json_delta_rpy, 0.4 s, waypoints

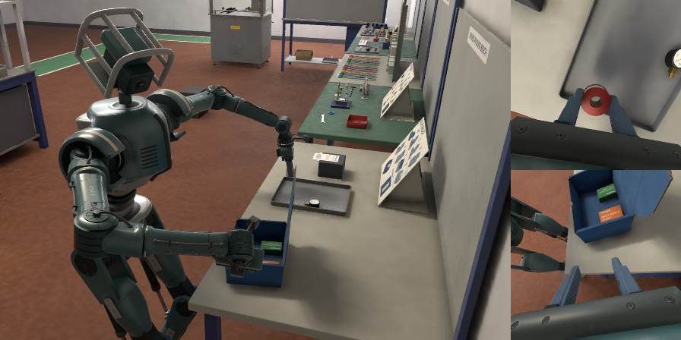R 466 -230 176, -20 63 -75, 98 19 -10, 50. L 420 579 83, 18 3 -98, 20 -98 0, 40. Base. Camera 777 -1149 903, -26 87 -42, 96 29 1

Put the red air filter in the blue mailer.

{"right": {"position": {"x": 0.1, "y": 0.1, "z": 0.0}}, "left": {"position": {"x": -4.4, "y": -57.6, "z": 37.9}, "rotation": {"roll": 0.0, "pitch": 0.0, "yaw": 0.1}, "grip": 0.28}, "base": {"forward": -0.1, "left": 0.0, "turn_left": 0.0}}
